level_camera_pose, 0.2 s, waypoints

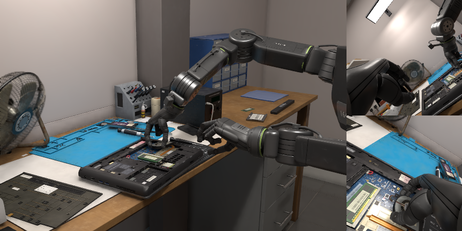R -51 409 1085, -2 96 -28, -81 15 57, 40, tips 16 12 104, 20 61 104, 6 67 106, -9 36 47, -19 36 43. L 79 304 804, -65 64 40, 54 77 -34, 23, tips 13 -22 105, 20 -57 106, 5 -57 105, -8 -34 55, -18 -33 50. Camera 450, 0 28 96, 100 0 0
R487602521498596472419515557040t500500500i500500500m500500500r500500500l500500500 L520576451435564540554577466023t500500500i500500500m500500500r500500500l500500500

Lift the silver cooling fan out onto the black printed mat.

R488602521498596472419515557042t500499500i500502500m500501500r500500501 Li500501500m500501500r500499500
